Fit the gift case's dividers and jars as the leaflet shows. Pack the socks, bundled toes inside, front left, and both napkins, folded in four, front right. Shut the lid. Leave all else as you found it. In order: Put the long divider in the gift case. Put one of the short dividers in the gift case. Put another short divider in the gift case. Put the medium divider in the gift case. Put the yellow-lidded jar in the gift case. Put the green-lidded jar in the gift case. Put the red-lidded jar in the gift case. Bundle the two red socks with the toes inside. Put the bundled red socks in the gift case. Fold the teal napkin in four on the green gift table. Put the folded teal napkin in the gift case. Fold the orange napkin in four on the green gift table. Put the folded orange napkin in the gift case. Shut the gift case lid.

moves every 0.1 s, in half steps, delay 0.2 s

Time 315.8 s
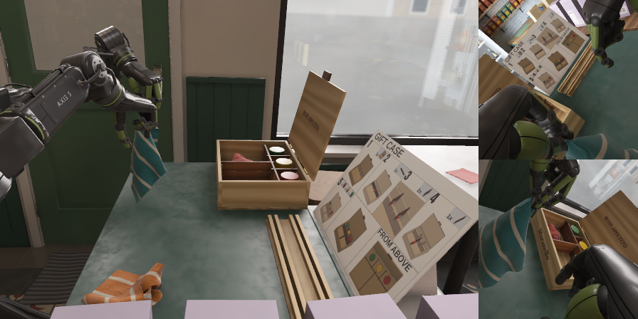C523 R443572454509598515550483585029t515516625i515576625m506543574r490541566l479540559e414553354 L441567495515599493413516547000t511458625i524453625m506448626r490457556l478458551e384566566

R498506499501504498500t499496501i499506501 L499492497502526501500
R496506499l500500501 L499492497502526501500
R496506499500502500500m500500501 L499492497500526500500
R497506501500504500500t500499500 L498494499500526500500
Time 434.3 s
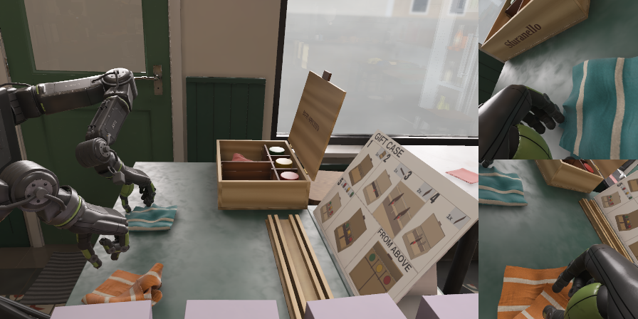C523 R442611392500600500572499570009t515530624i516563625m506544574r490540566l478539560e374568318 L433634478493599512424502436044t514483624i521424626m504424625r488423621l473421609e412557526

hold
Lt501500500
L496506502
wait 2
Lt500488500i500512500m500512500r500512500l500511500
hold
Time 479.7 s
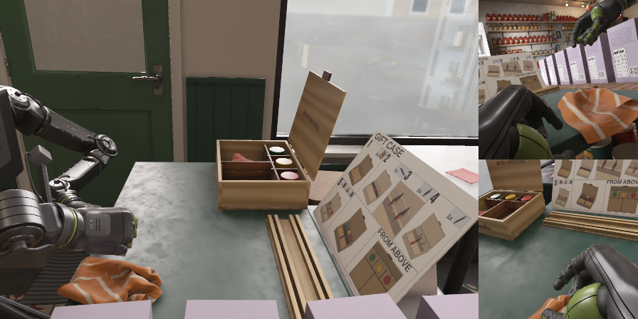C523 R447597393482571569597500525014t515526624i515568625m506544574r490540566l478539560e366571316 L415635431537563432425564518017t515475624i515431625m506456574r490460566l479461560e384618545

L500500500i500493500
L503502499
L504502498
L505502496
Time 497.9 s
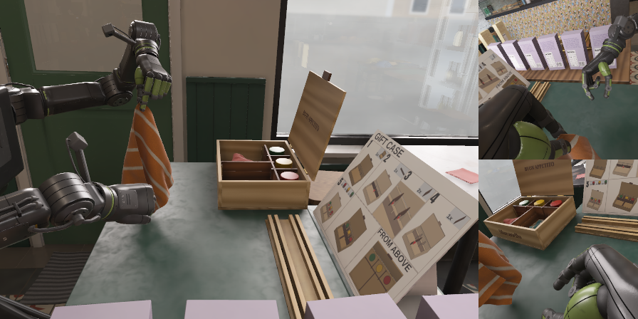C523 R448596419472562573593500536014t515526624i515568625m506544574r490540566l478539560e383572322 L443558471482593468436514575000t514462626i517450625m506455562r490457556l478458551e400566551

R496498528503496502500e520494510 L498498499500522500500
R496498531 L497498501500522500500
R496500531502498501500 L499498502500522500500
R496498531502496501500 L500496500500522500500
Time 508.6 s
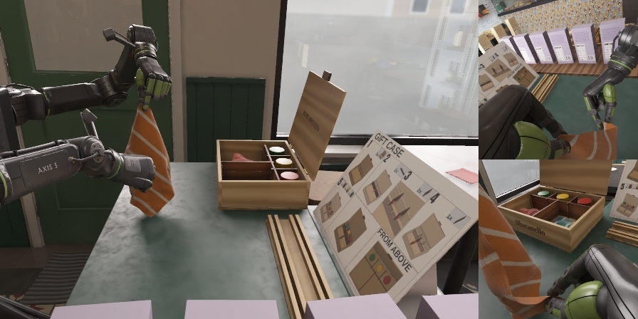C523 R442598450477576561592497539000t516539625i519553626m506545563r490543556l478542551e403556339 L441561482487593465428516568000t513462625i517450625m506455562r490457556l478458551e392569560

R501474491490508493500 L494502513500476500500
R500474493490508493500 L494502513500476500500
R499472494490506493500 L494502513500476500500
R499472494490506493500 L496502514500474500500
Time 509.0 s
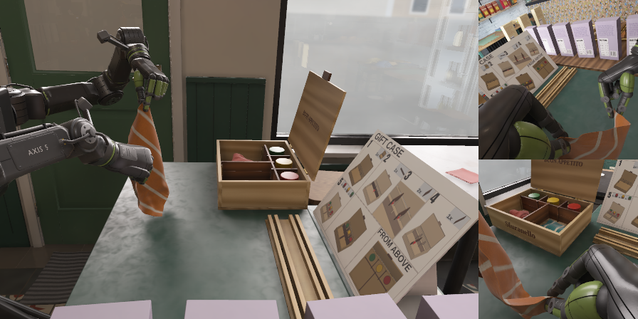C523 R443592447484581556594495534000t516539625i519553626m506545563r490543556l478542551e402551339 L441562485494593463417516553000t513461625i517450625m506455562r490457556l478458551e388568564

R499470494490506493500 L496500514498474499500
R501470496490506493500 L494500513499476497500
R499470497490506493500 L494502513501478498500
R498468499490506493500e496464514 L496502514500480500500
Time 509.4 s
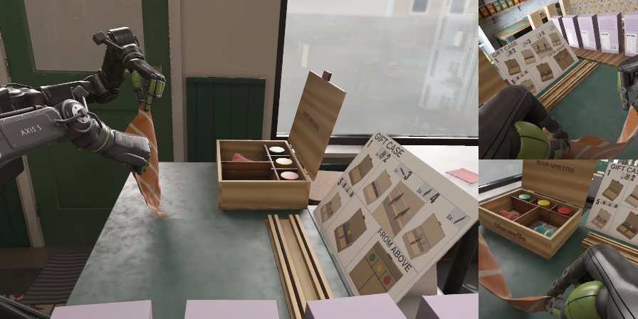C523 R443587446491586550595493529000t516539625i519553626m506545563r490543556l478542551e401547340 L441563488502593462408516536000t513461625i517450625m506455562r490457556l478458551e384568567

R497466501488508492500e497462519 L495502516500480500500
R496464502488508492500e499464523 L493502514500482500500
R495462504488508492500 L495502516500482500500
R496460507488508492500 L495502516500484500500
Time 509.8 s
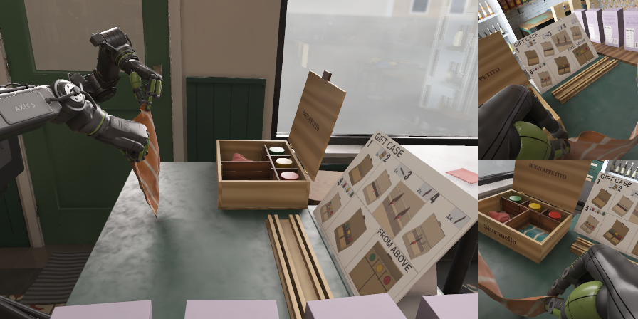C523 R443580445498590543596490525000t516539625i519553626m506545563r490543556l478542551e400540343 L440564491508593463404517521000t513461625i517450625m506455562r490457556l478458551e380567569

R497462508488508492500 L495504516500486500500
R497462508488508492500 L496504514500486500500
R497466508490506493500 L497502512500488500500
R497470508492506495500 L496500509501490498500
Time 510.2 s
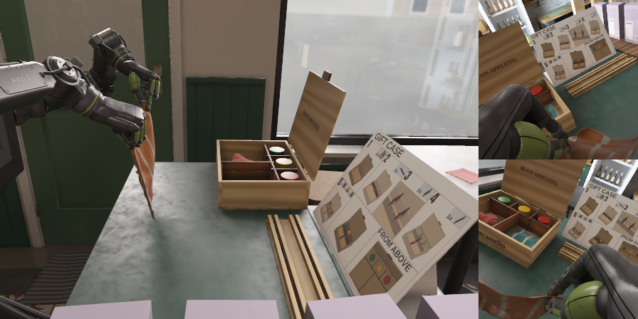C523 R443572447506594535597486520000t516539625i519553626m506545563r490543556l478542551e400532349 L439565495513592464402517508000t513461625i517450625m506455562r490457556l478458551e377567571

R497478505493506496500 L496500507500494500500
R496484502495504497500 L497500505500496500500
R497490501
hold
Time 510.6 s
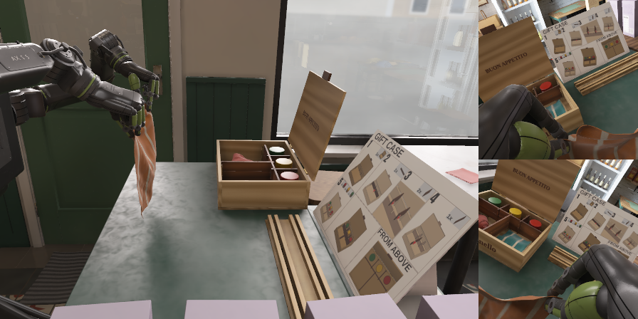C523 R443566448512595528597483516000t516539625i519553626m506545563r490543556l478542551e400526354 L439566498516592465401517501000t513461625i517450625m506455562r490457556l478458551e376567572

hold
hold
hold
hold
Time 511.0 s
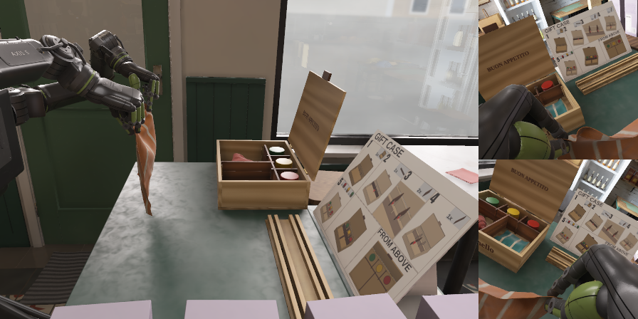C523 R443565448512596527597483516000t516539625i519553626m506545563r490543556l478542551e400525355 L439566498516592465401517500000t513461625i517450625m506455562r490457556l478458551e375567572

R499498494 L496498495
hold
R498500496
L498496499
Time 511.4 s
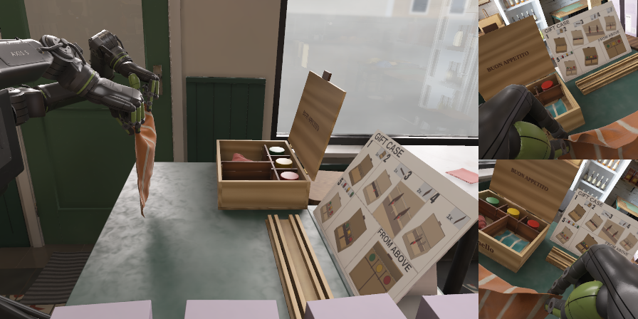C523 R443565448512596527597483516000t516539625i519553626m506545563r490543556l478542551e400525354 L439566498516592465402517500000t513461625i517450625m506455562r490457556l478458551e375567572

hold
hold
hold
hold
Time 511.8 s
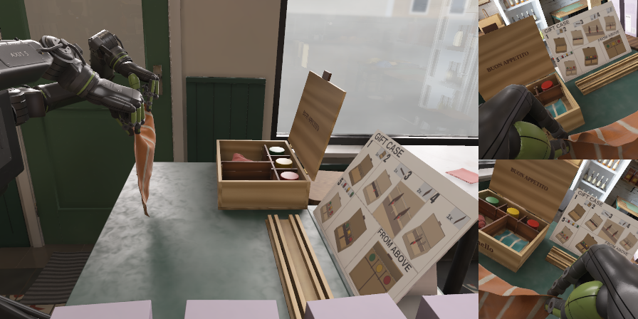C523 R443565448512596527597483516000t516539625i519553626m506545563r490543556l478542551e400525354 L439566498516592465401517500000t513461625i517450625m506455562r490457556l478458551e376567572

hold
hold
hold
hold
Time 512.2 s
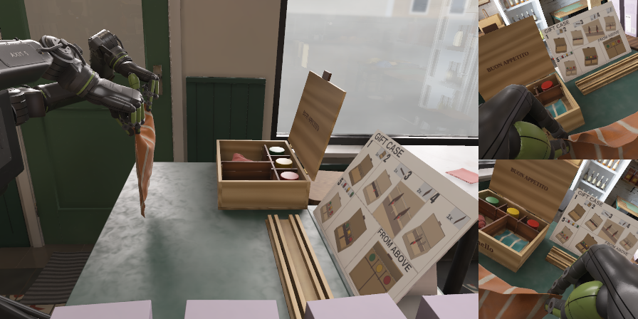C523 R443565448512596527597483516000t516539625i519553626m506545563r490543556l478542551e400525354 L439566498516592465402517500000t513461625i517450625m506455562r490457556l478458551e376567572

hold
hold
hold
hold
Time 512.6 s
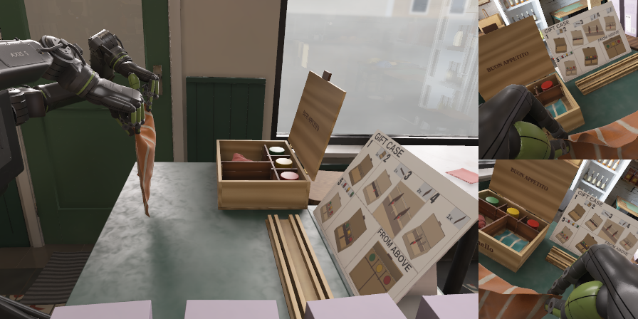C523 R443565448512596527597483516000t516539625i519553626m506545563r490543556l478542551e400525354 L439566498516592465402517500000t513461625i517450625m506455562r490457556l478458551e376567572

hold
hold
hold
hold
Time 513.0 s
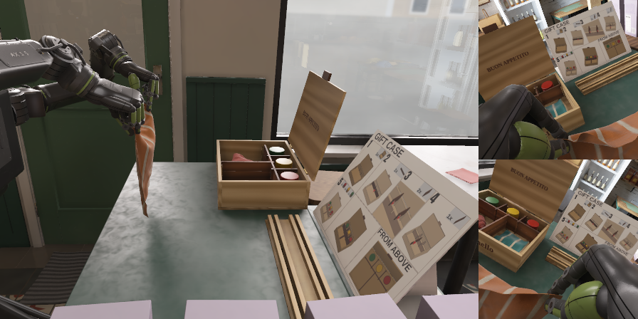C523 R443565448512596527597483516000t516539625i519553626m506545563r490543556l478542551e400525354 L439566498516592465402517500000t513461625i517450625m506455562r490457556l478458551e376567572

hold
hold
hold
hold
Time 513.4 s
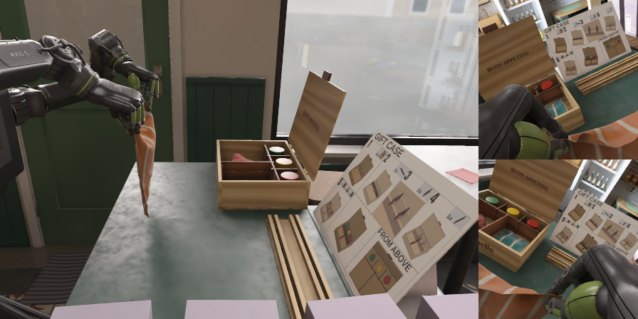C523 R443565448512596527597483516000t516539625i519553626m506545563r490543556l478542551e400525354 L439566498516592465402517500000t513461625i517450625m506455562r490457556l478458551e376567572

hold
hold
hold
L497498498
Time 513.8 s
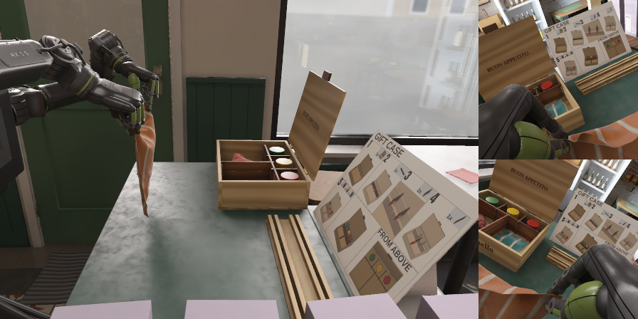C523 R443565448512596527597483516000t516539625i519553626m506545563r490543556l478542551e400525354 L439566498516592465402517500000t513461625i517450625m506455562r490457556l478458551e376567572

R494498498 L494500498
R491500496500498500500 L489500498
R484504495 L484504499500502500500
R478508493500498500500 L479506499
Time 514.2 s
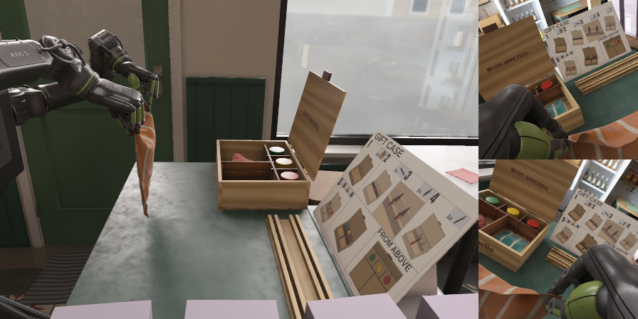C523 R443565448512596527597483516000t516539625i519553626m506545563r490543556l478542551e400525354 L439566498516592465402517500000t513461625i517450625m506455562r490457556l478458551e375567572

R474510493500496500500 L477510499500504500500
R474512493e492500490 L475514498
R477516495500498500500e493498493 L478516497500502500500
R481518497 L482516498500502500500
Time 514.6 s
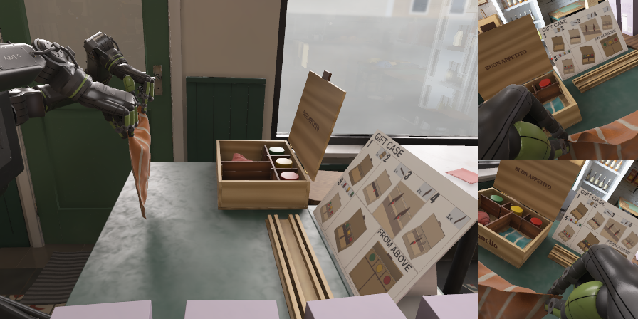C523 R439567447512596527597483518000t516539625i519553626m506545563r490543556l478542551e399526352 L435568498516592465402517502000t513461625i517450625m506455562r490457556l478458551e372567573

R485520497500498500500 L486518500
R489522498 L491522499
R492526497 L494526498
R495528497 L494528498
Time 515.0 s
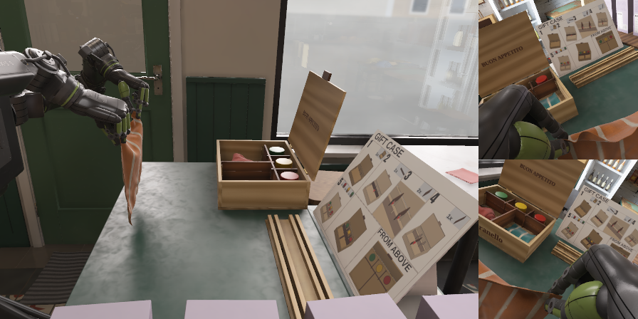C523 R435572446511596527597483519000t516539625i519553626m506545563r490543556l478542551e398527351 L431572498515592465402517503000t513461625i517450625m506455562r490457556l478458551e368569575

R497528498 L495526497
R498524499 L498524499
R503522499 L504522498
R510520499 L512520500
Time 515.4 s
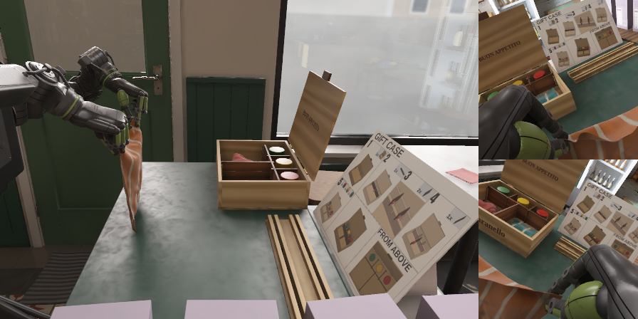C523 R434578446511596527597483519000t516539625i519553626m506545563r490543556l478542551e400529351 L430578498515592465402517503000t513461625i517450625m506455562r490457556l478458551e365571577

R520518499 L519518500
R524518499e508506505 L523516501e507502497
R524516499 L524516499
R524516499 L526514500
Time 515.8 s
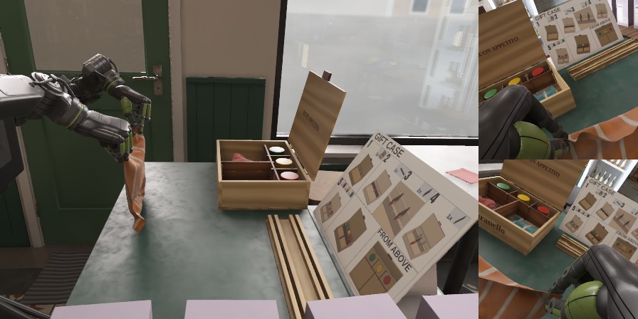C523 R436583446511596527597483520000t516539625i519553626m506545563r490543556l478542551e402532351 L433583498515592465402517503000t513461625i517450625m506455562r490457556l478458551e364573577

R523516501 L524516499
R522516500 L523516501
R522516500 L519518500
R519518500 L519516500
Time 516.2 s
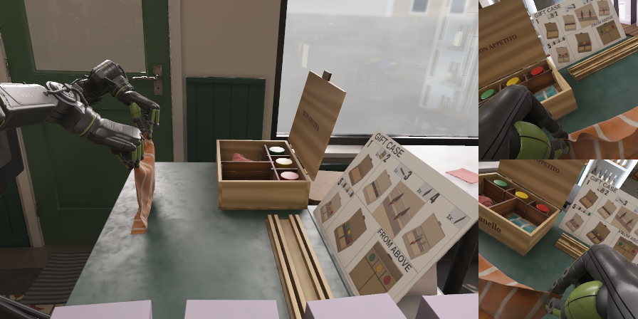C523 R442587447511596527597483520000t516539625i519553626m506545563r490543556l478542551e404534352 L439587498515592464402517503000t513461625i517450625m506455562r490457556l478458551e366574576

R519516500 L519516500
R519516500 L519516500
R520516499 L522516500
R520516499 L522516500
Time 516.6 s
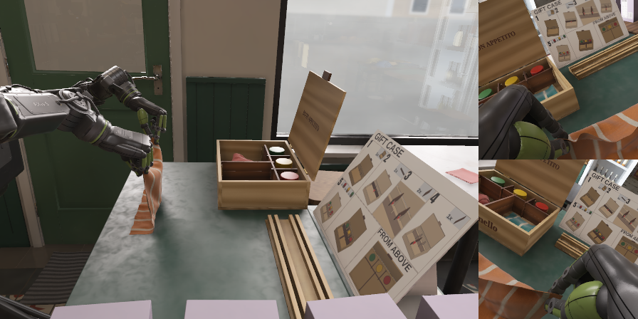C523 R447591447511596527597483520000t516539625i519553626m506545563r490543556l478542551e407537353 L443592499515592464402517503000t513461625i517450625m506455562r490457556l478458551e368576575

R522516500 L521516501
R522516500 L519516500
R519516500e507506507 L519514500
R519516500 L519514500
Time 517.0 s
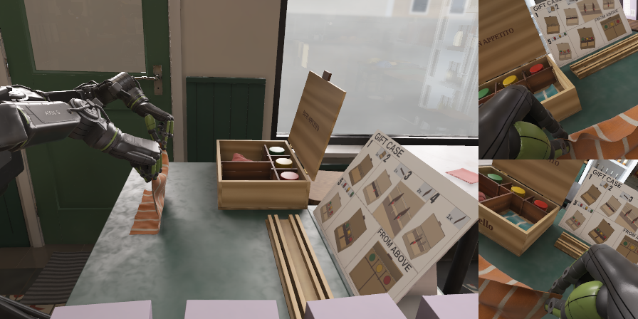C523 R452595448511596527597483520000t516539625i519553626m506545563r490543556l478542551e409540354 L448596499515592464402517503000t513461625i517450625m506455562r490457556l478458551e370579574

R519516500 L519516500
R520518499 L520518499
R520516499 L522516500
R520516499 L519516500
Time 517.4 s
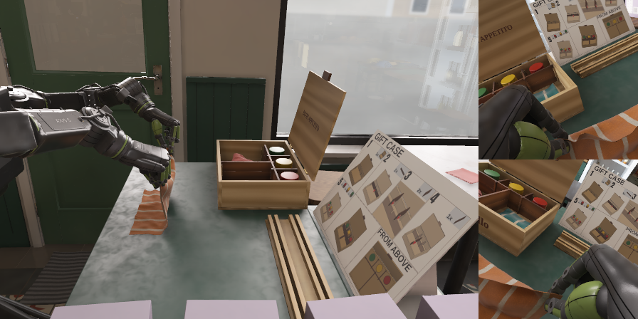C523 R457599448511596527597483520000t516539625i519553626m506545563r490543556l478542551e411542356 L453600499515592464402517503000t513461625i517450625m506455562r490457556l478458551e372580573

R519516500 L519516500
R519516500 L519516500
R516516501 L517514499
R513512499 L514510500
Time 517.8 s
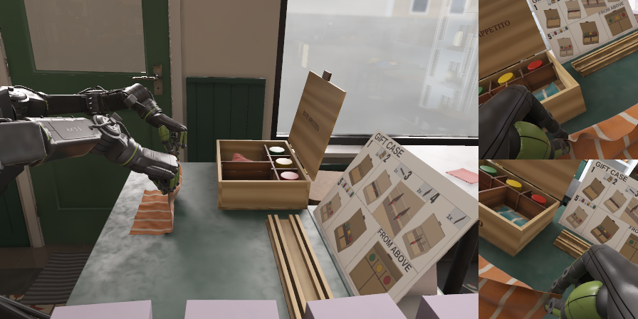C523 R462603448511596527597483520000t516539625i519553626m506545563r490543556l478542551e413545357 L458604500515592464402517503000t513461625i517450625m506455562r490457556l478458551e374583571

R508508498 L509506501
R506502499 L504504501
R501500498
hold
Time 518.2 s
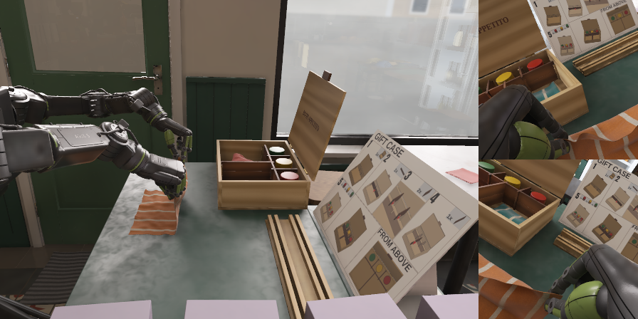C523 R465606449511596527597483520000t516539625i519553626m506545563r490543556l478542551e414547358 L462607500515592464402517503000t513461625i517450625m506455562r490457556l478458551e376584570

hold
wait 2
R496498499 L496498499
R493498500501498498500 L493500500501502498500
R490500501501496498500 L487502501501504498500
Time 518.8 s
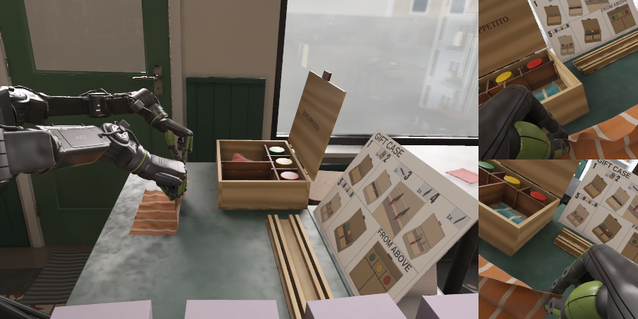C523 R466607449511596527597483520000t516539625i519553626m506545563r490543556l478542551e414547358 L462607500515592464402517503000t513461625i517450625m506455562r490457556l478458551e376584570

R486502500499496497500e498498499 L483504504501506498500
R480506501499494497500e498498499 L481506504499506497500
R478506505501492498500 L478506505499506497500
R479506503501494498500 L478508505499506497500
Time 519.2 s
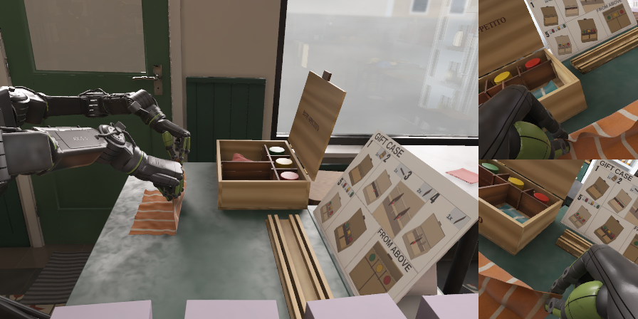C523 R463607449512595527596481522000t516539625i519553626m506545563r490543556l478542551e414547358 L459608501515592464402519507000t513461625i517450625m506455562r490457556l478458551e374584571

R477508502502494497500 L479510503499506497500
R477510499502494497500 L477510502499506497500
R477512499501494498500 L476512504501506498500
R478512500501496498500 L477512502
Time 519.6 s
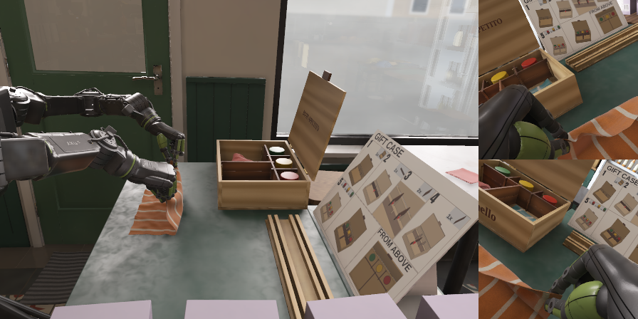C523 R459610450512595529594480527000t516539625i519553626m506545563r490543556l478542551e414549356 L455611502515592463403521511000t513461625i517450625m506455562r490457556l478458551e368584574

R477514502501496498500 L479512503498504499500
R478514500501496498500 L480512501498504499500
R478514500501496498500 L480514501501504498500
R479514499501496498500 L478516500501504498500
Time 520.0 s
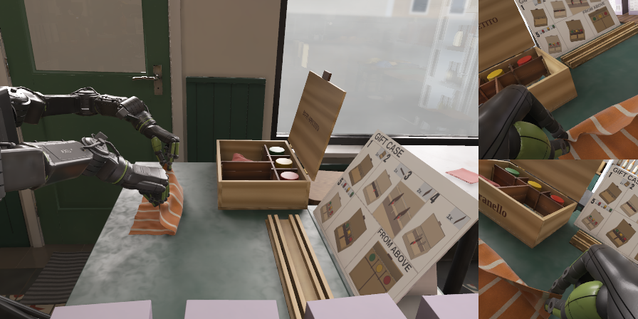C523 R454613450512595530593478530000t516539625i519553626m506545563r490543556l478542551e414552355 L450614503515591462403522514000t513461625i517450625m506455562r490457556l478458551e363584576

R482516498499496497500 L478514500499504497500
R482516498e502506501 L481516500499504497500
R481516500500496500500 L483516501500504500500e484494506
R481516500501496498500 L483516501500504500500e488490504
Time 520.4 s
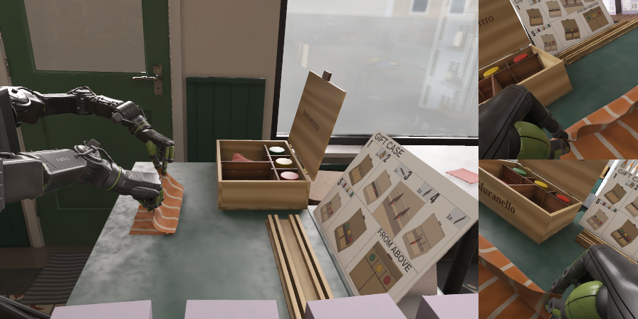C523 R450617450513594531592477533000t516539625i519553626m506545563r490543556l478542551e414555354 L446618503516591462404523517000t513461625i517450625m506455562r490457556l478458551e359583577

R482518498501496498500 L484516499
R485516497 L487516498501502498500
R488512497500498500500 L487512498
R492508497 L491508499498502499500
